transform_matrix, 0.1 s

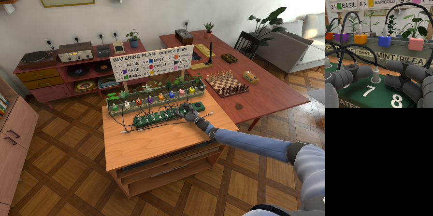R 917 -261 73, 86 50 -10, 50 -86 -3, 23, tips 0 -24 160, 15 22 160, -15 22 160. Base. Camera 136 -19 920, 68 -9 -73, -14 -99 0
matrix: 0.099 0.502 0.859 0.917 0.020 -0.864 0.503 -0.261 0.995 -0.033 -0.096 0.073; gripper: 0.023; thumb: 0.000 -0.024 0.160; index: 0.015 0.022 0.160; middle: -0.015 0.022 0.160
base: 0.000 0.000 0.000

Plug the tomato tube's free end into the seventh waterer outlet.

matrix: 0.151 0.514 0.844 0.906 0.137 -0.857 0.498 -0.283 0.979 0.040 -0.200 0.082; gripper: 0.026; thumb: 0.000 -0.025 0.158; index: 0.015 0.023 0.160; middle: -0.015 0.026 0.160
